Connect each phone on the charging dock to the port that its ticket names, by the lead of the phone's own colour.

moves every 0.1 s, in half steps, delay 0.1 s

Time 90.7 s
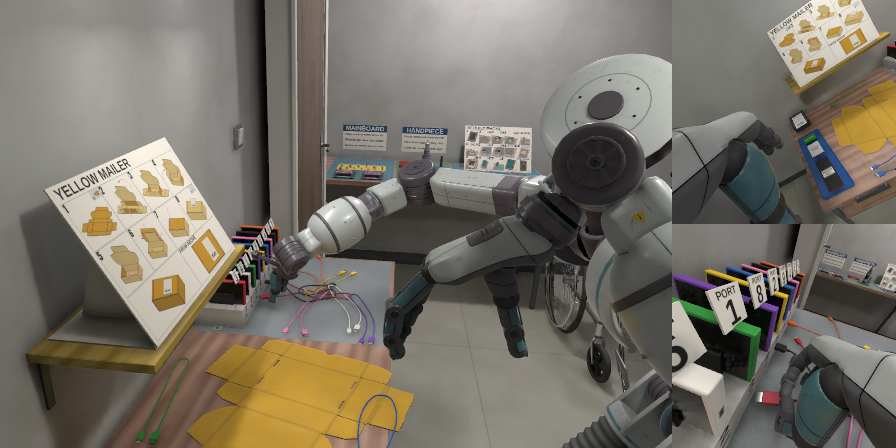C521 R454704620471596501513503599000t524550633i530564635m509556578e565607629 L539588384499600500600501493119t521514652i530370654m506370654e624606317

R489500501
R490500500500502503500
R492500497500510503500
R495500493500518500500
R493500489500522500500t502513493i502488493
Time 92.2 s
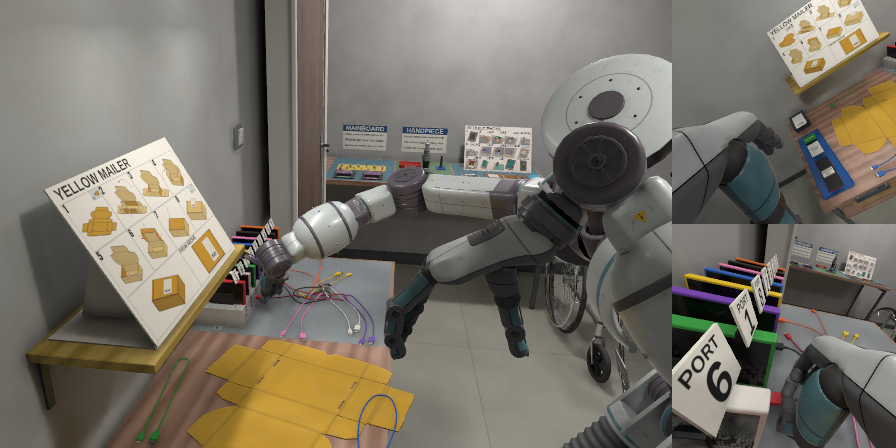C521 R449704618470595509536503593000t523551633i528564634m509556579e556611619 L539587384499600500600501492119t521514652i530370654m506370654e624606317

hold
R493500499t505521487i504481487m500500501
Rt503509494i502493494m500499506
R497500500t501494500i499508500m500499511
R500500500t501488501i498513501m499501509
R502498501500502497500t501486502i497513502m499500508
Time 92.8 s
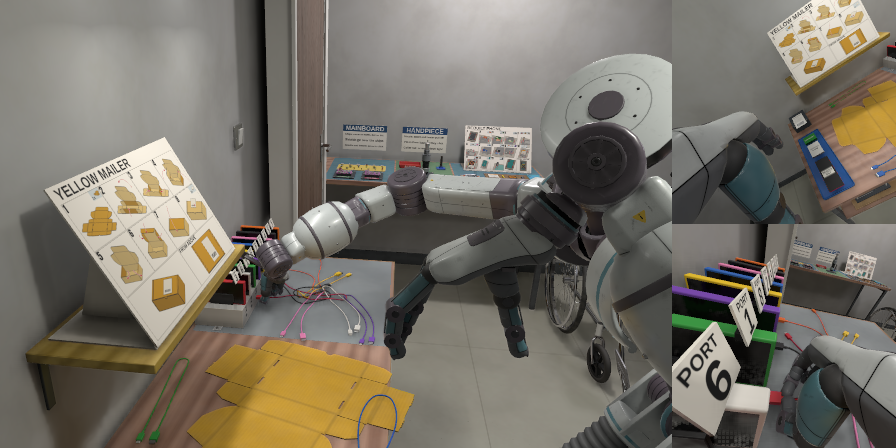C521 R449704618470595508536503593000t523548632i528569634m509554587e557611619 L539587384499600500600501493119t521514652i530370654m506370654e624606317

R504496501t501490501
R506490499500506500500t500497500i499502500m500500502
R507484498500512500500t500501500i500499500m500500501
R510472497498522499500t500502500
R513462500500532497500
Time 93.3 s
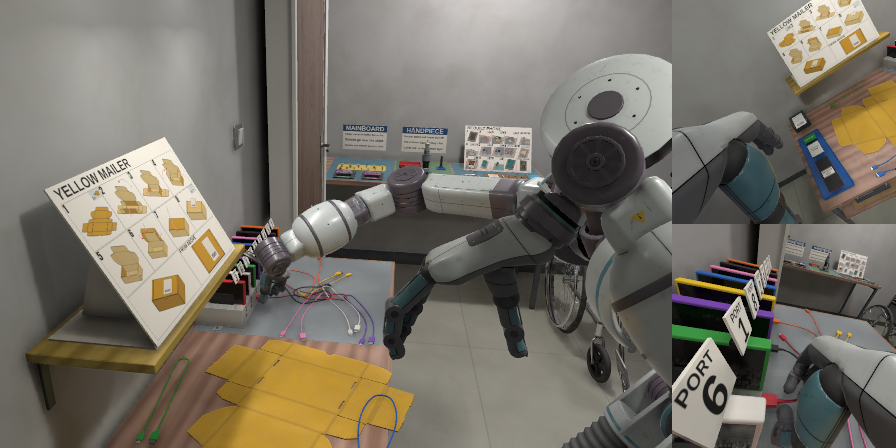C521 R450702618472595510542503591008t524538633i526578635m508554593e556610619 L539588384499600500600501493119t521514652i530370654m506370654e624606317

R516452505500538497500
R521446512500538497500
R526440523500540497500
R531438529498540499500
R534446537498540499500
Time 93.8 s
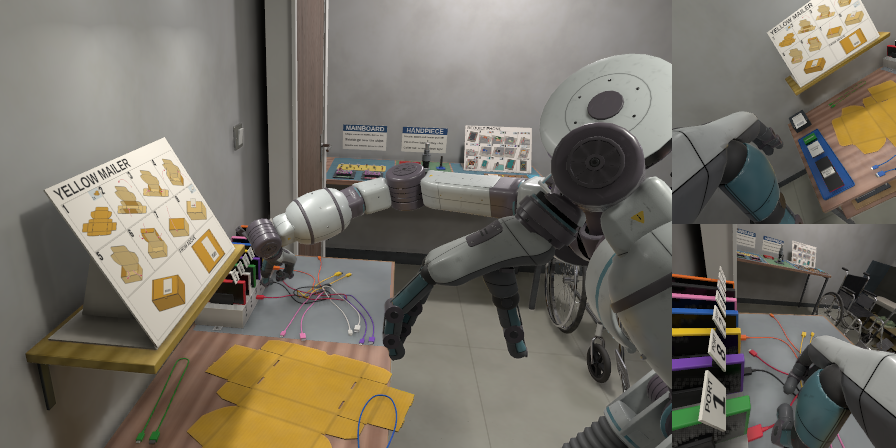C521 R456688621477596518570503572007t524539633i526577635m508554593e554607617 L539588384500600500600501493119t521514652i530370654m506370654e624606317

R542462543500540497500
R547484550500540497500e512488514
R551498555500540497500e513480515
R554504558498540499500e512472517
R557504557498540499500e517482521
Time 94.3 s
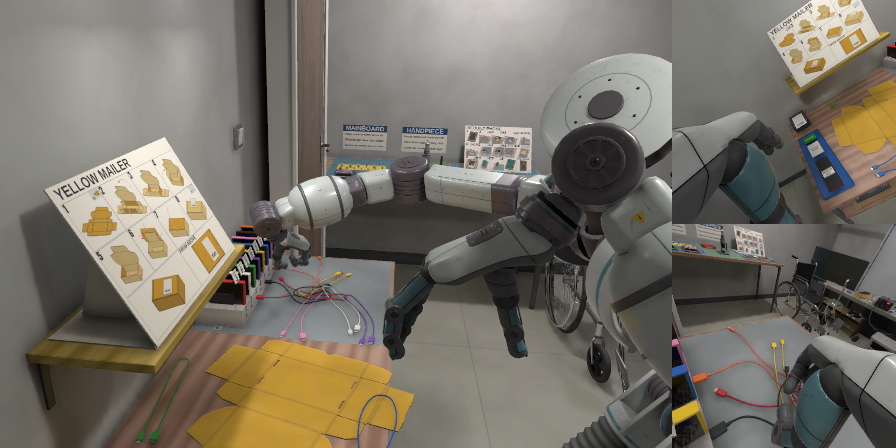C521 R467682632485596524589503546007t524539633i526577635m508554593e558603621 L539588384499600501600501493119t521514652i530370654m506370654e624606317

R557504557497540498500e521490522
R556506559497540498500e518492519
R553506559498540499500e522494520
R552508556498538499500e521504522
R547516550498538499500
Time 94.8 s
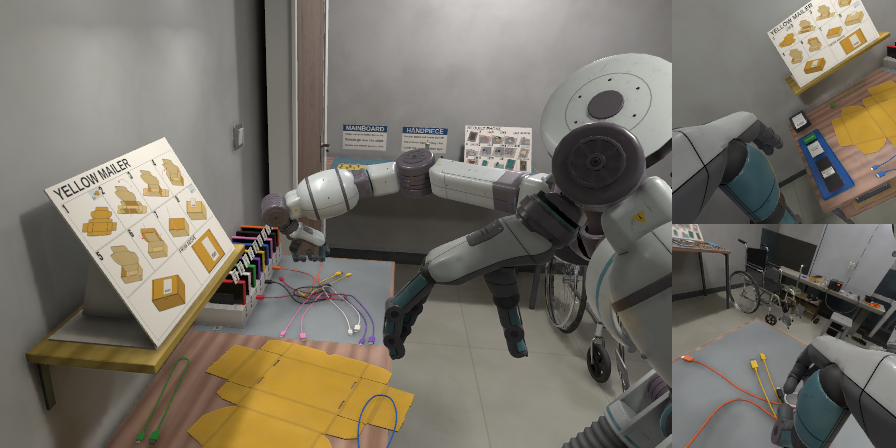C521 R483683649495596527600503508007t524539633i526577635m508554593e563599627 L539588384499600501600501493119t521514652i530370654m506370654e624606317

R541524545498540499500
R534532537498540499500
R528538532498540499500
R527542531498538499500
R527540531497538500500
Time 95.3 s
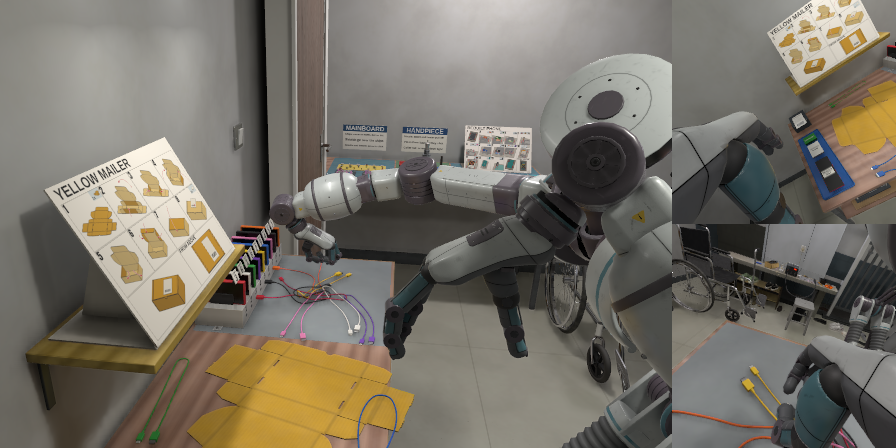C521 R493691659505597525596502472007t524539633i526577635m508554593e565605629 L539588384499600500600501493119t521514652i530370654m506370654e624606317

R528540529499538502500
R525536527499536502500
R520530520500526500500
R512520514500516500500
R505510507500508500500
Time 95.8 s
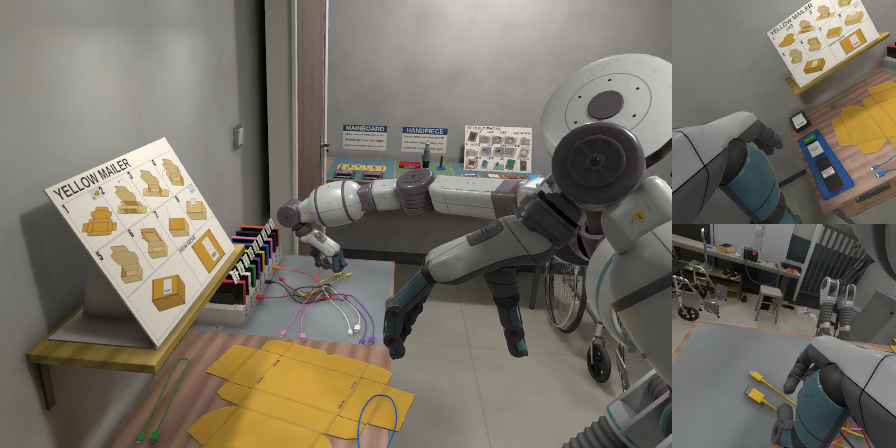C521 R499699665511597522585502447007t524539633i526577635m508554593e565614627 L539587384499600500600501492119t521514652i530370654m506370654e624606317

hold
hold
hold
hold
R502504504
R507508508500502500500
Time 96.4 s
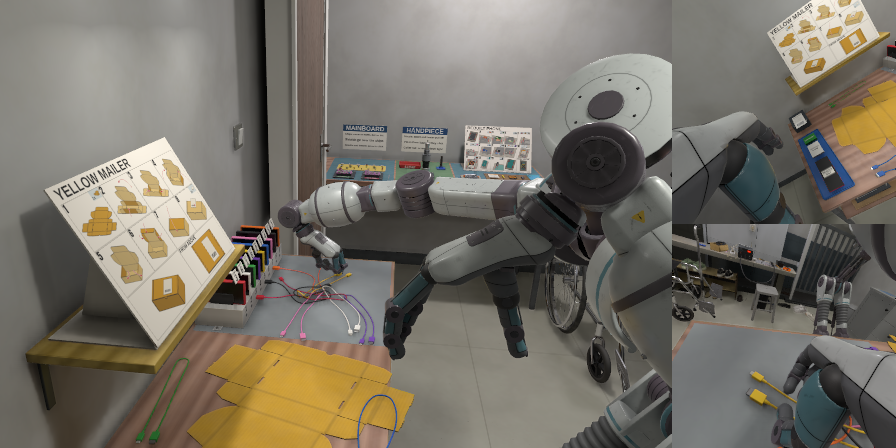C521 R500700666512597521583502444007t524539633i526577635m508554593e564615627 L539588384499600500600501493119t521514652i530370654m506370654e624606317

R512516514500506500500
R515522520500508500500
R512524517
R507522511500502500500
R505520504
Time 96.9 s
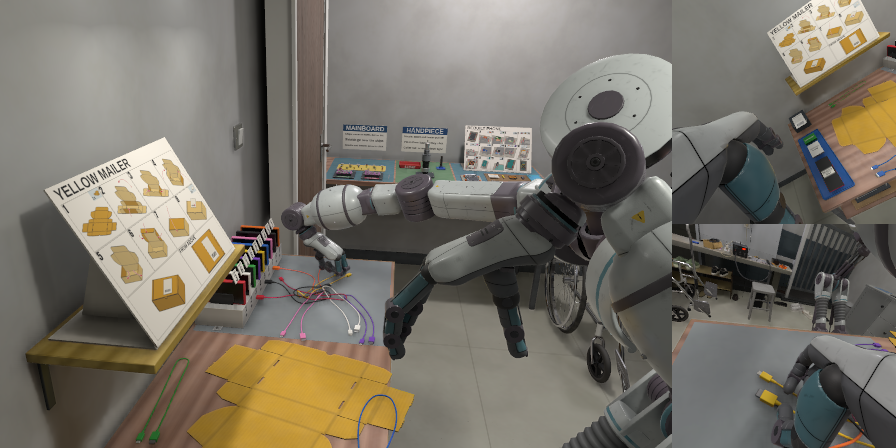C521 R502705670513597520580502441007t524539633i526577635m508554593e564618626 L539588384499600500600501492119t521514652i530370654m506370654e624606317

R503518502
R502512501
R502508501t500501500i500498500
R502508501t500504500i501495500
R499512502
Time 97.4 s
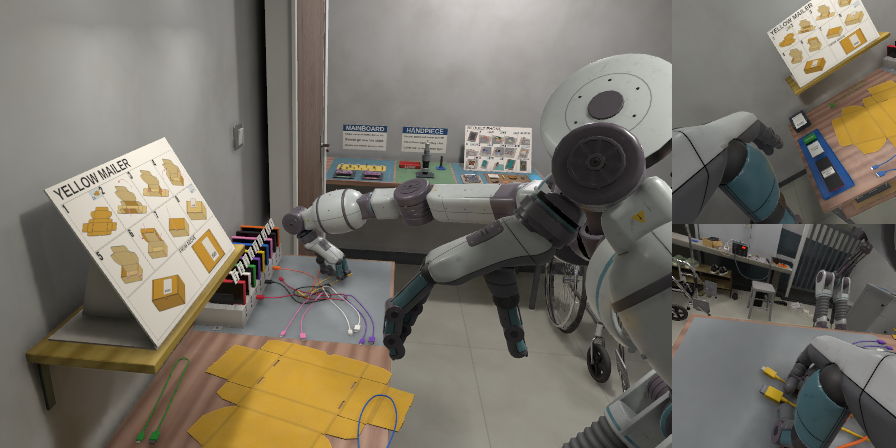C521 R503708670513597520580502440006t524539633i526577635m508554593e563621624 L539588384499600500600501493119t521514652i530370654m506370654e624606317

R499512502t500504500i501495500
Ri500495500
Rt500502500
Rt500502501i500496501
Rt500503501i501496501
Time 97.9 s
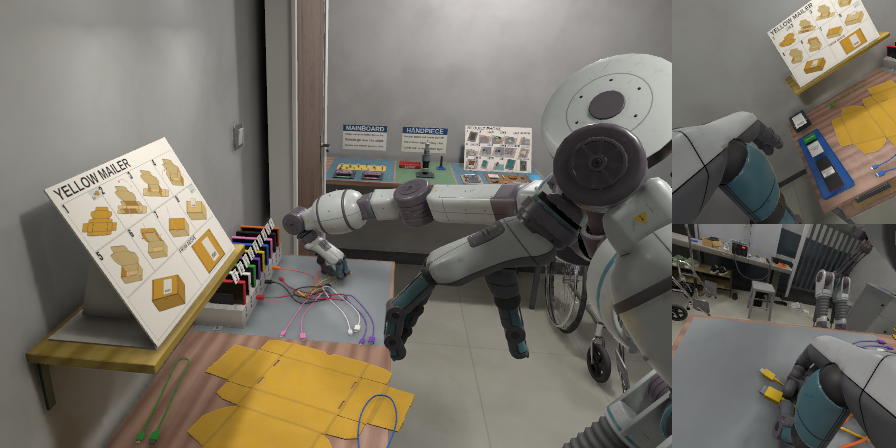C521 R503708670513597520580502440000t524544633i527572635m508554593e563621623 L539588384499600501600501492119t521514652i530370654m506370654e624606317

Ri501495500
Rt500504500i500500499
Ri499501500
Rt499503500
Rt500502501
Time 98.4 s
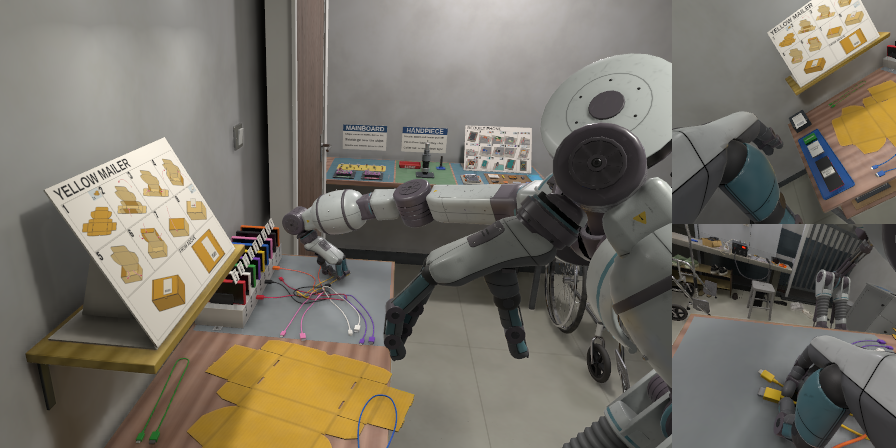C521 R503708670513597520580502440000t525548632i527570635m508554593e563621623 L539588384499600501600501493119t521514652i530370654m506370654e624606317

Rt500503501
R502506501
R503498502500496500500t500503501
R507492508500490500500t500503500
R516490515500480500500t500504500
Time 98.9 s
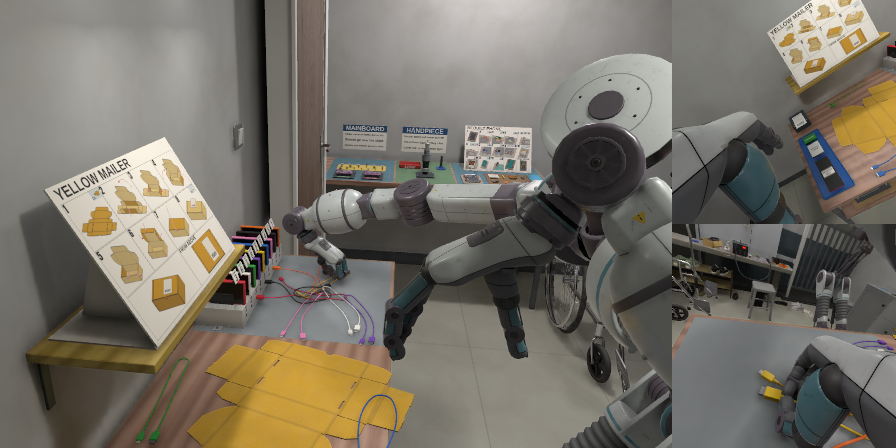C521 R503708670513597521581502441000t524551633i527570636m508554593e563621624 L539588384499600500600501493119t521514652i530370654m506370654e624606317

R526490523499472502500t500503498i501496498m500500499
R532492525499464502500t501510494i502489494m500500496
R532492525500462503500t503517489i504482489
R530494526500462503500t504522485i505477485m500500496
R532496527499462502500t504523485i505477485m500500496
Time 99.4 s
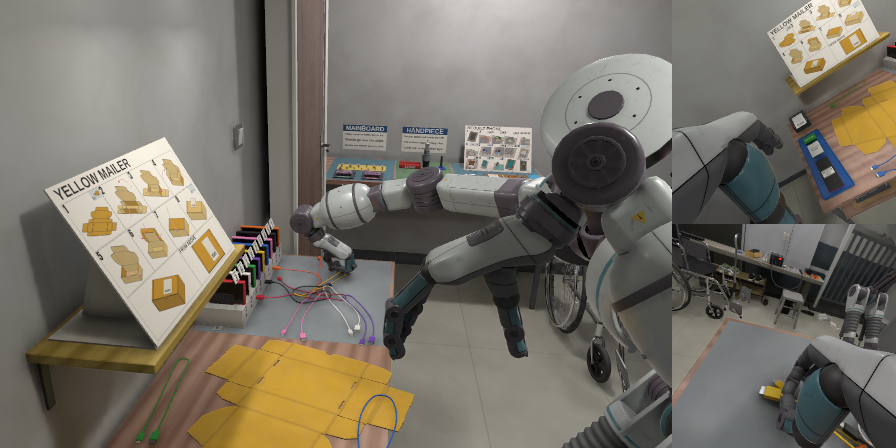C521 R509706676506597523593502464000t524553633i527569635m508554590e575613636 L539587384499600501600501492119t521514652i530370654m506370654e624606317

R532496527500460500500m500500496e550470537
R532496527500460500500t504523484m500500496
R532494527499462502500m501500496
R532496527499462502500m501500496
R527494527500462500500m500500496
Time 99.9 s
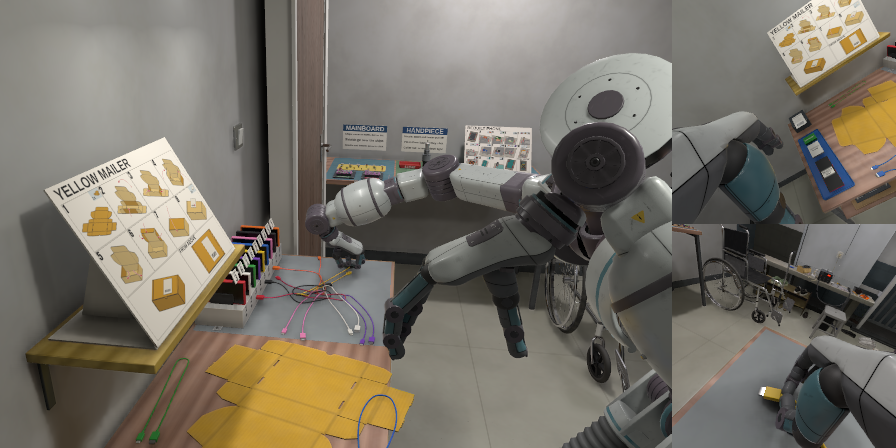C521 R516705683497597523600503499000t525554633i528568635m509555584e589606646 L539588384500600501600501493119t521514652i530370654m506370654e624606317

R520492526500462500500
R501488521500460500500m500501498
R485484516499460502500t503521486i504479487m500501498
R467480510499462502500
R459476506500462500500i504479486
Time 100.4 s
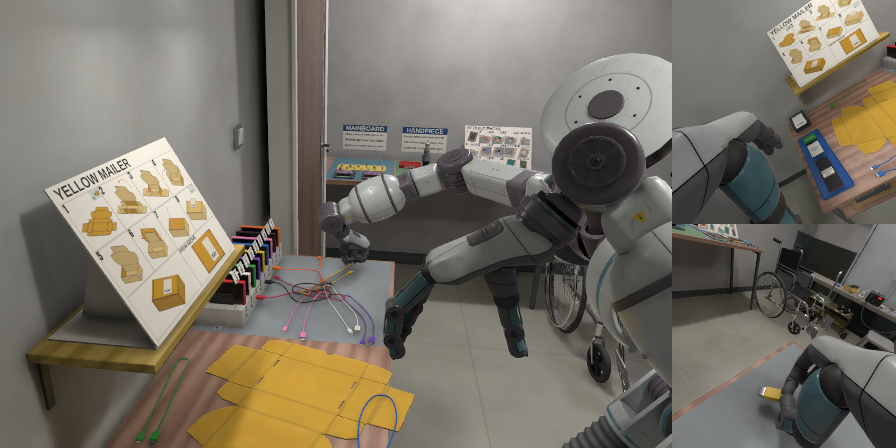C521 R519703688490597520595503530000t525553633i528568635m509555579e599603651 L539588384499600501600501492119t521514652i530370654m506370654e624606317

R452478496500460500500
R456480488499460502500t502518489i503483489e502482501
R458480480500462503500t503519488i504481488
R460478474500462503500t503521485i504479486
R458482470500460500500t504524483i505477484
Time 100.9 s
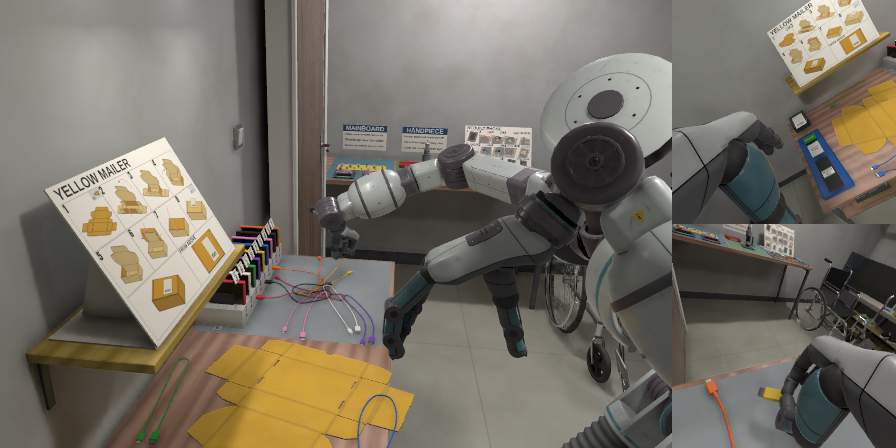C521 R507697687483598514577504564000t525553633i528568635m509556578e599599652 L539587384499600500600501492119t521514652i530370654m506370654e624606317

R457482471499460502500t503521486i504480487
R457484471499462502500t503517489i504483490m500501498
R459482471499462502500t502513492i503487492
R463482473500464500500t502512493i503488493
R467484477500468500500m500500501
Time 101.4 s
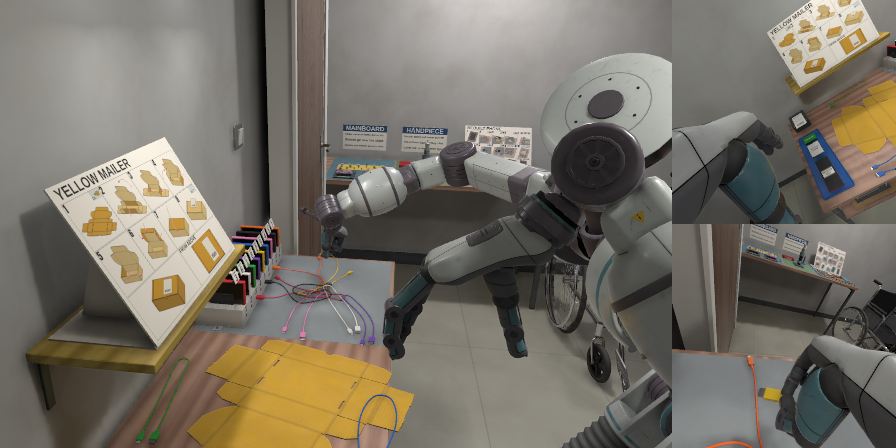C521 R496692679480598506550505586000t526553633i530568636m509557577e601597652 L539588384500600500600501493119t521514652i530370654m506370654e624606317

R477490484499478502500t497512493i496490494
R487496490499488502500
R495500496m500499501
hold
hold
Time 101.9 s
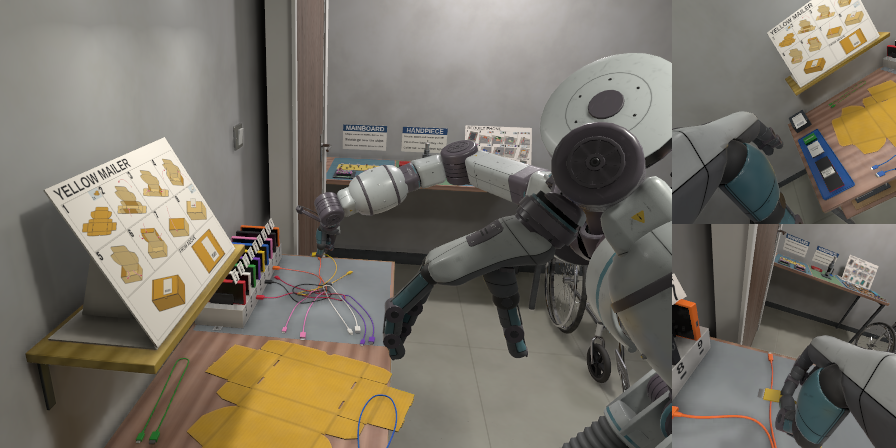C521 R491690675479598502534505594000t524553634i527569636m509556578e601596652 L539588384499600500600501493119t521514652i530370654m506370654e624606317

Ri503488493
R500498500t502513492i503487493
R498496493500498500500
R495492483t499512493i499489494
R488480460502496501500t499512493e492484497
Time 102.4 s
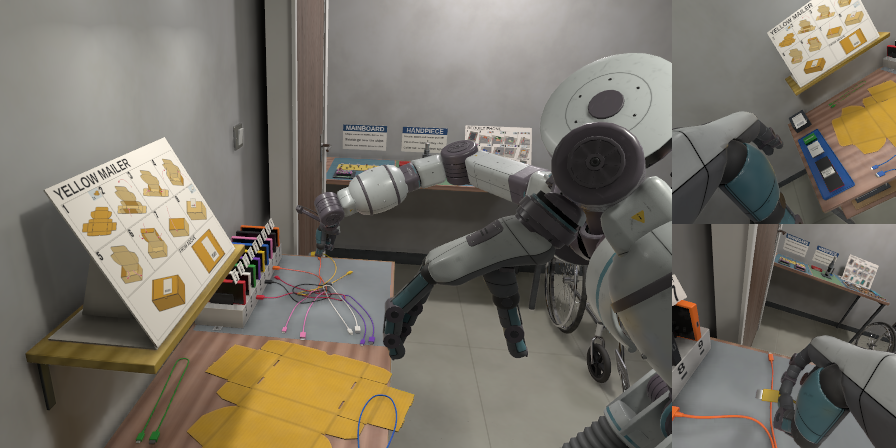C521 R490689674479598502534505594000t527553634i531568635m509556578e601596652 L539588384499600500600501493119t521514652i530370654m506370654e624606317

R482468438502496501500
R476460417502494501500t502514492i503487493
R473462411500494503500t502515491i503486492
R470470408500494503500t502517489i503483490
R470482408502494501500t501519487i501481488
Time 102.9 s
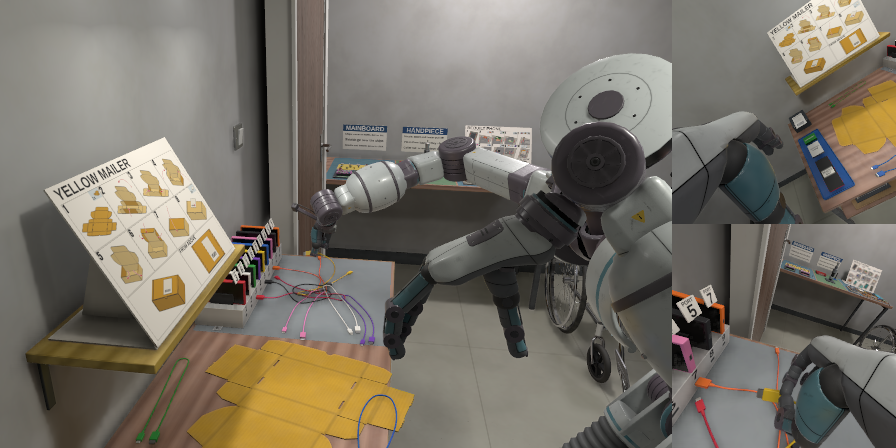C521 R486681658477597503530505595000t527553634i531568636m509556578e598593651 L539588384500600500600501493119t521514652i530370654m506370654e624606317

R467494403502492501500e454490477
R465504402502492501500t502515490i503485491m500501499e450494473
R464510403502494501500t502512493i503488493e443498468
R463518405500494503500e445502467
R463528408500492503500m500500501
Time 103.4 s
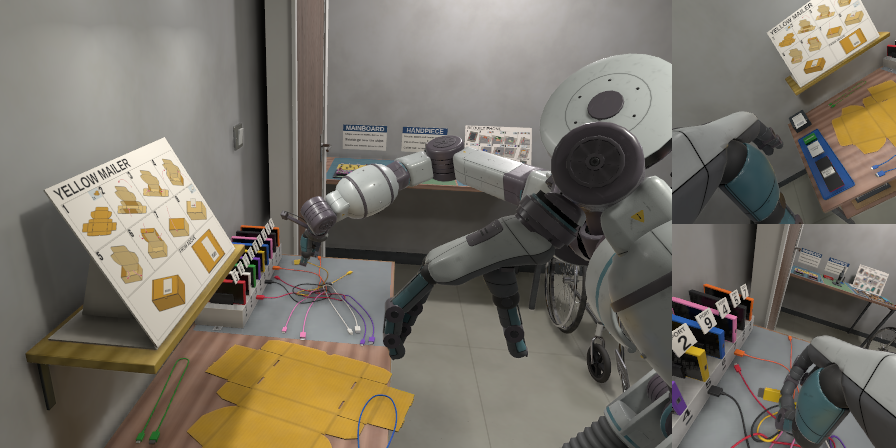C521 R477680633475597503524503597000t526553634i529568636m509556577e586592644 L539588384500600500600500493119t521514652i530370654m506370654e624606317

R462538412500492503500i499488493
R459548420502494501500
R453550427502494501500
R443554443500492503500
R435554459502492504500t502513492
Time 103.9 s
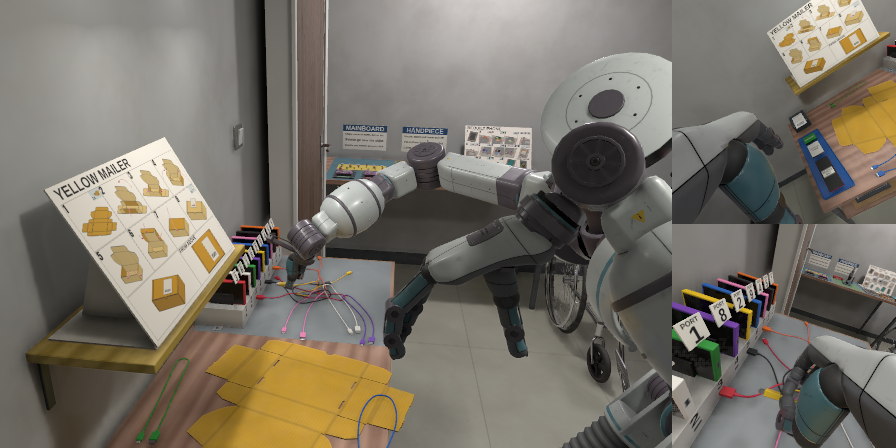C521 R467690611473596502518503598000t524553634i527569636m509556578e570596633 L539588384499600500600501493119t521514652i530370654m506370654e624606317

R440552479t502516490i503485491
R452544490500496503500t503518488i504482489e461522462
R470530499500496503500t503520486i504480487
R484514500t503523484i504478485
R495502503t504522485i505479486
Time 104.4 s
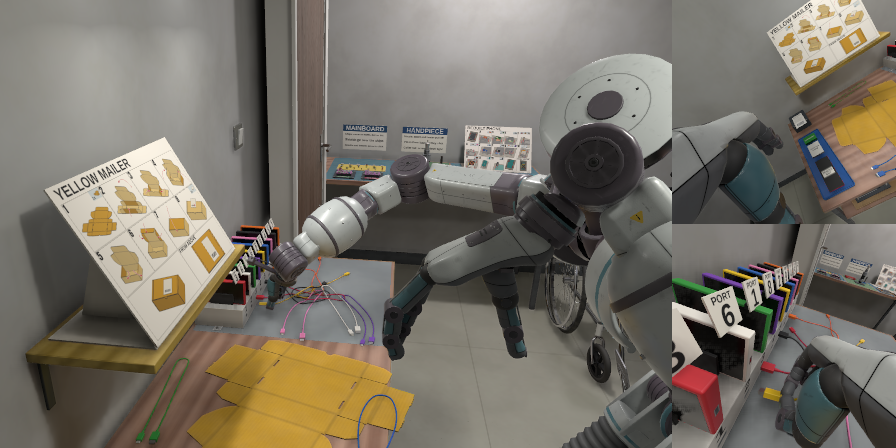C521 R453703605472596502513502599000t525553634i527568636m509556578e559603623 L538588384500600500600500493119t521514652i530370654m506370654e624606317

Rt503518488i504482489m500500499
Rt502515491i503486492m500500498
Rt502513492i503488493m500500499
hold
R500500500m500500501
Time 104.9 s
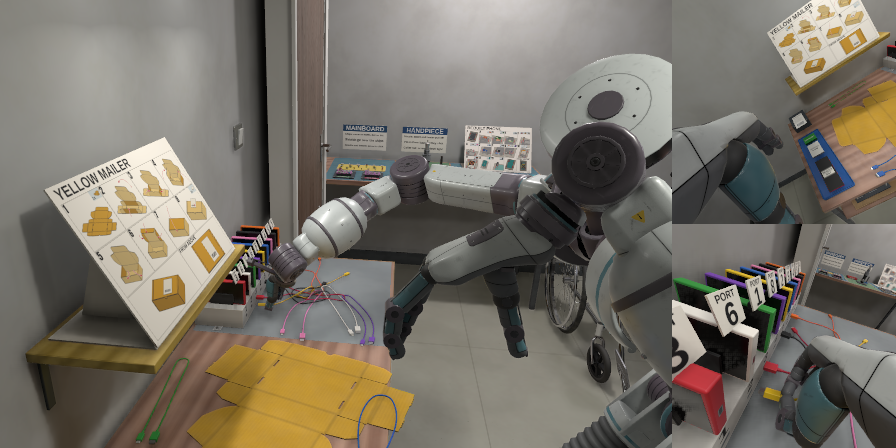C521 R453703605471596502513502599000t525553634i528568636m509556577e558603622 L539588384499600500600501493119t521514652i530370654m506370654e624606317

Ri499488493
Rt499513492
hold
hold
hold
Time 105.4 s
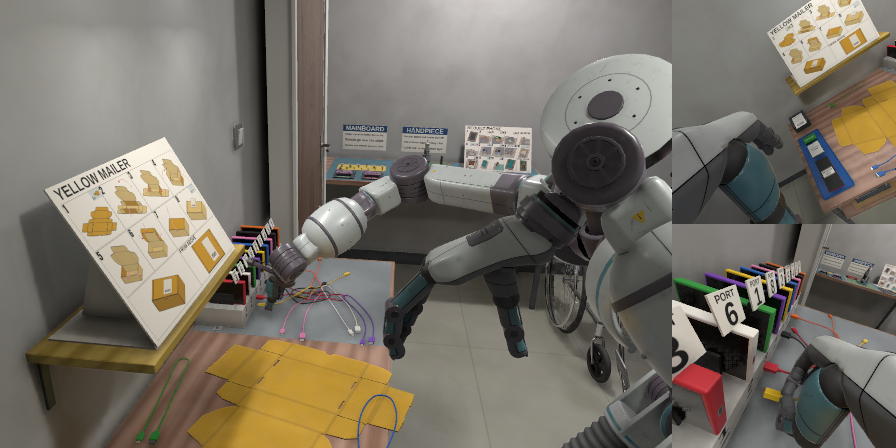C521 R453703605471596502513502599000t524552634i527568636m509556578e558603622 L539588384499600500600501493119t521514652i530370654m506370654e624606317

R498500499502490501500
R497500498502482501500
R496498499499478502500m500499501
R493498499499480502500
R492498501499488502500
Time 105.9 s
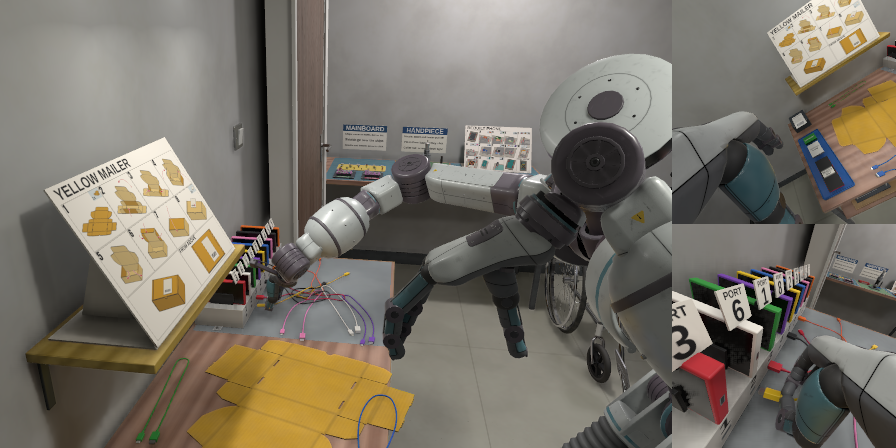C521 R452703605470595499502502600000t524552634i527568636m509556578e560602624 L539588384499600500600501493119t521514652i530370654m506370654e624606317

R490500500
R490500500500502500500
R491500498500506500500
R491502495500514503500
R492502491500522503500t502514491i503486492
